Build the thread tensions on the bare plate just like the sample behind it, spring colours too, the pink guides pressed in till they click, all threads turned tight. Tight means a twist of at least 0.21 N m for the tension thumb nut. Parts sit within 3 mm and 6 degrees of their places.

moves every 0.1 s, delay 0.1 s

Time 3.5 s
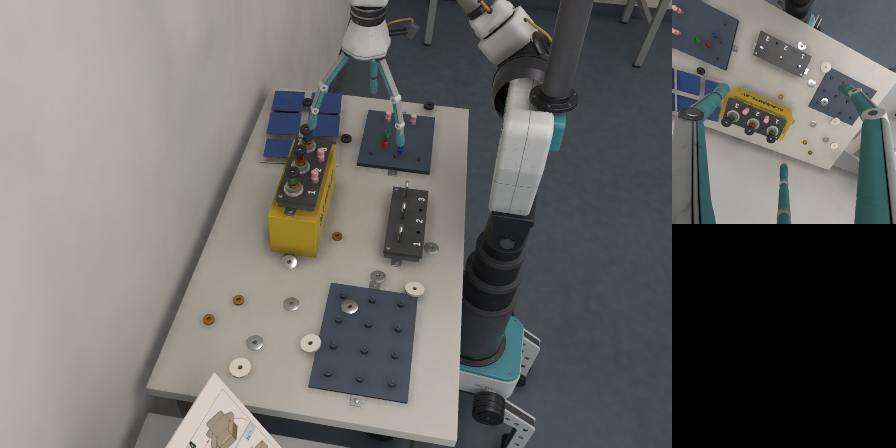C548 R516679481500600500473500404175t500404700i583548700m417548700e542622567

R501499498
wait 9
B499503504
B496510513
B492520526
B487530540
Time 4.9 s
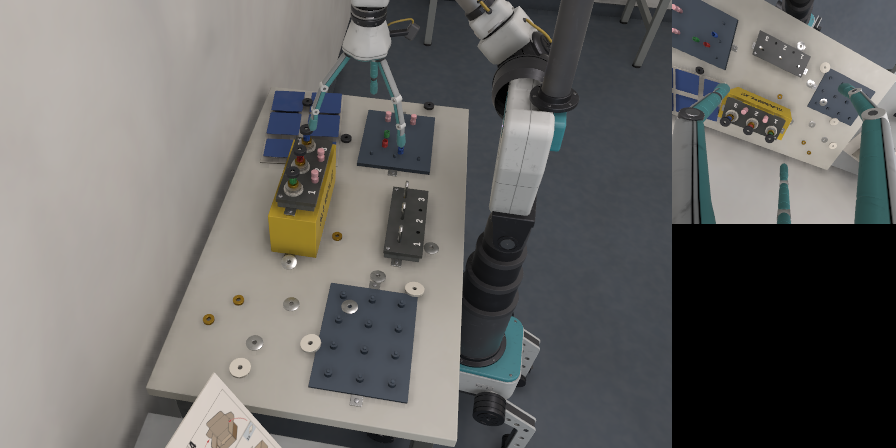C548 R516679478500600499475499403175t500404700i583548700m417548700e539622560

B483539553
B479547563
B477552571
B474555576
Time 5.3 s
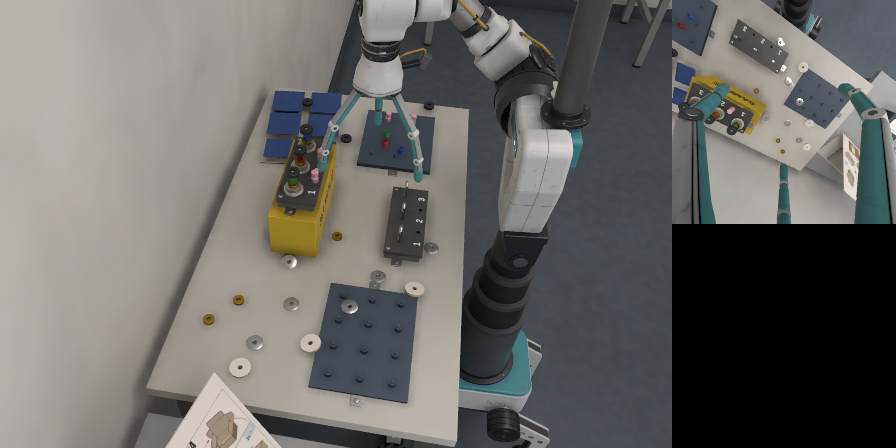C548 R522679444500600500490500400175t500404700i583548700m417548700e531622526

B473556579
B473556579
B474555577
B475552573
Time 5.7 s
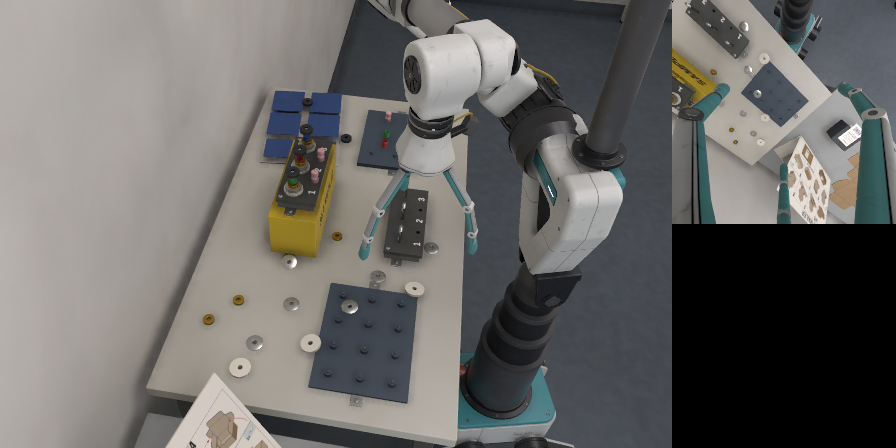C548 R539679401500600500513500401175t500404700i583548700m417548700e529622485

B478547565
B482540556
B486532544
B490522531
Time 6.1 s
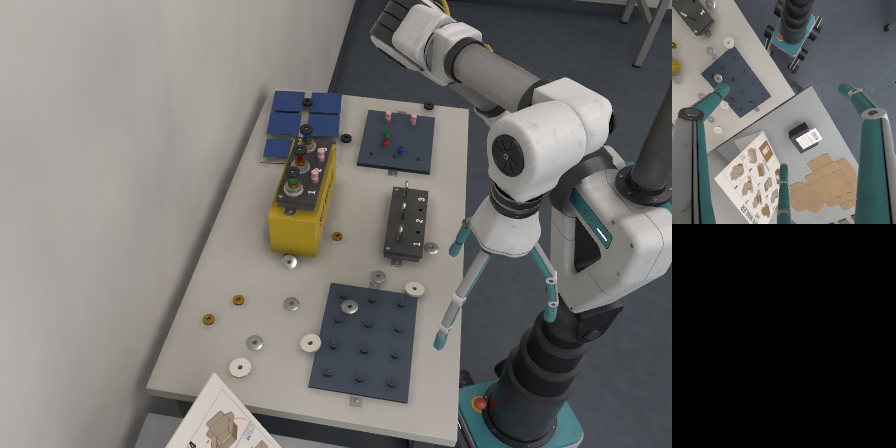C548 R559679370500600500531500405175t500404700i583548700m417548700e533622454

B495512517
R499499506
hold
hold
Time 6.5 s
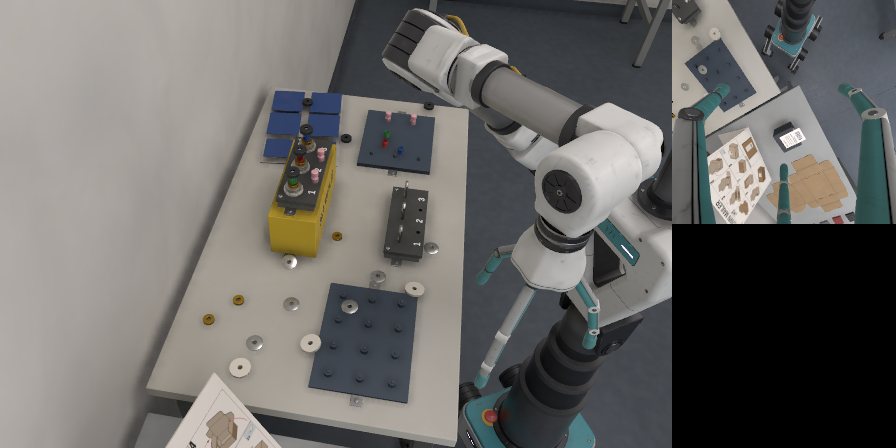C548 R565679363500600500535500406175t500404700i583548700m417548700e534622450

hold
hold
hold
hold
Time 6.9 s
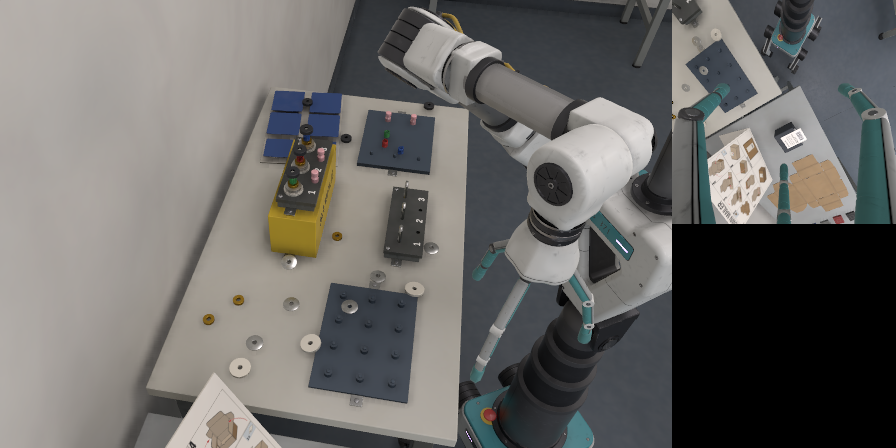C548 R564679364500600500535500406175t500404700i583548700m417548700e535622449

hold
hold
hold
R502499499500497500500t500505500i495497500m505497500
R502499499500495500500t500511500i491495500m509495500
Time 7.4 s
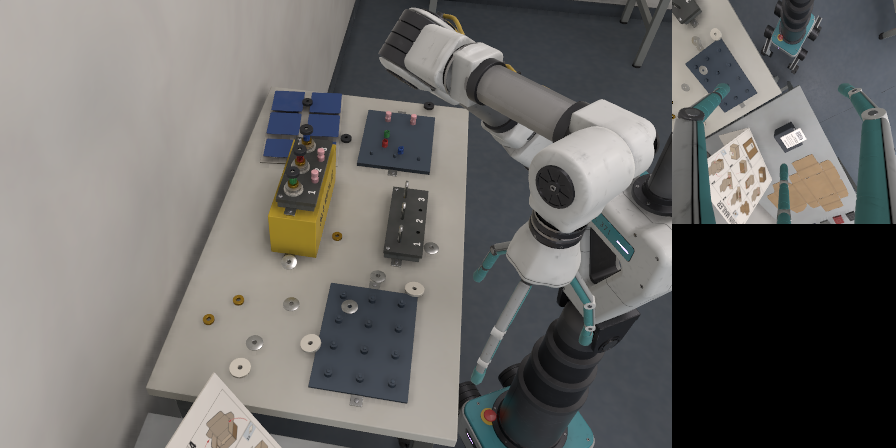C548 R564679364500600500535500406175t500405700i582547700m418547700e535622449

R502499499500495500500t500512500i490494500m510494500
Rt500511500i491495500m509495500
Rt500511500i490495500m510495500
Rt500511500i491495500m509495500
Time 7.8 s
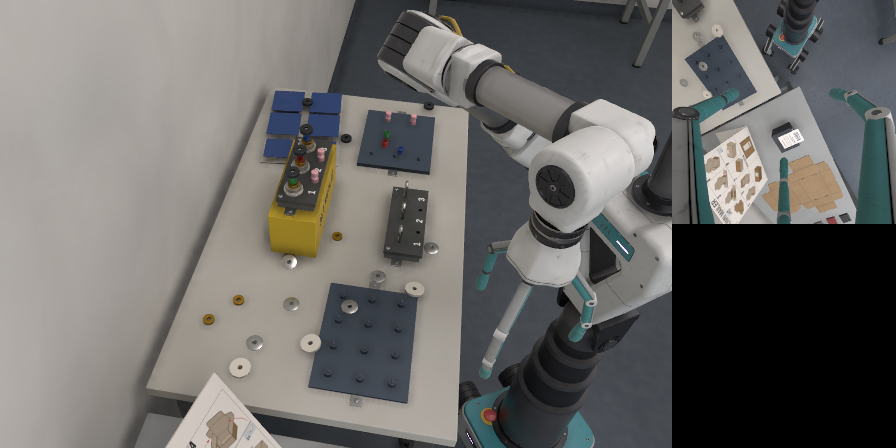C548 R565679364500600500539500408145t500422700i568540700m432540700e534623448

Rt500511500i491494500m509494500
Rt500511500i491494500m509494500
Rt500511500i490494500m510494500
Rt500511500i490495500m510495500
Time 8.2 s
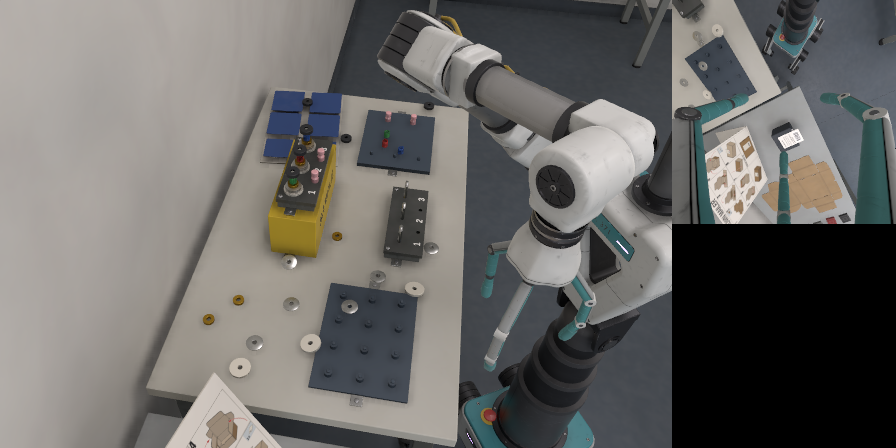C548 R565679364500600500539500408112t500438700i554531700m446531700e534623448

R503499499t500511500i490495500m510495500
Rt500511500i490494500m510494500
Rt500511500i490494500m510494500
Rt500512495i490494499m510494499
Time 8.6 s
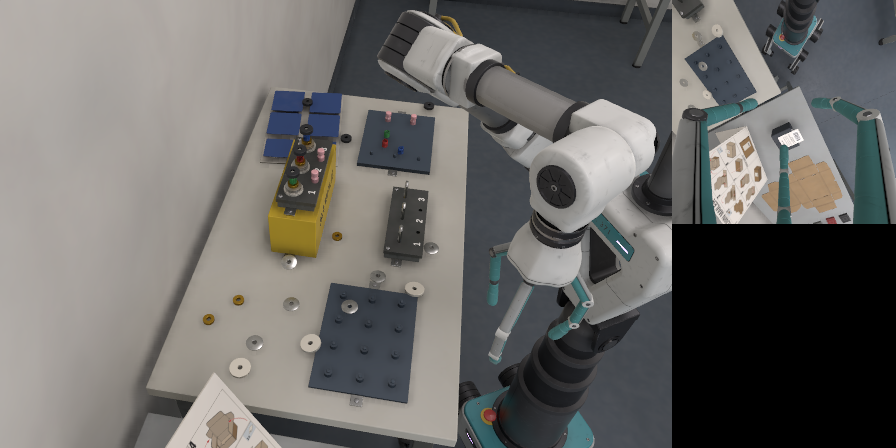C548 R565679364500600500539500408086t500451700i543525700m457525700e534623448

Rt500512485i490494488m510494488
Rt500512474i490494478m510494478
Rt500511474i490494471m510494471
Rt500503500i496498499m504498499
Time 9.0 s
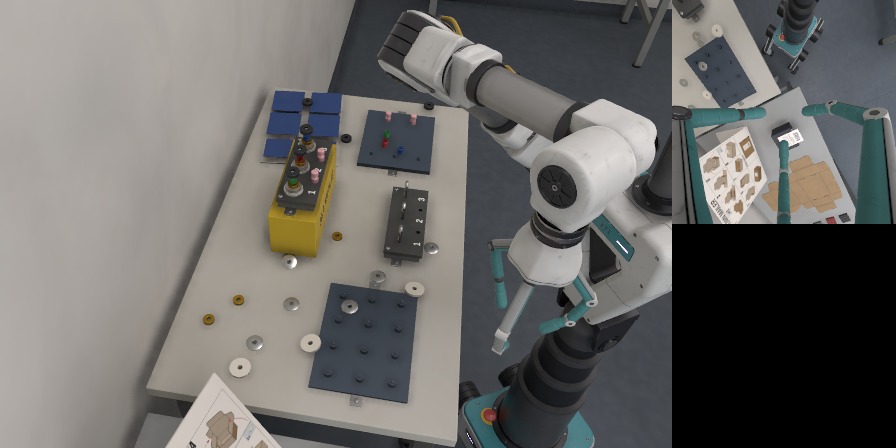C548 R565679364500600500539500408048t500470671i526515673m474515673e534623448

R502496499t500500497i501501498m499501498e496504498
R502491499t500501497i499500496m501500496e493505495
R503483499t500507492i491495490m509495490e491504493
R502476499t500500497i501500497m499500497e491500492
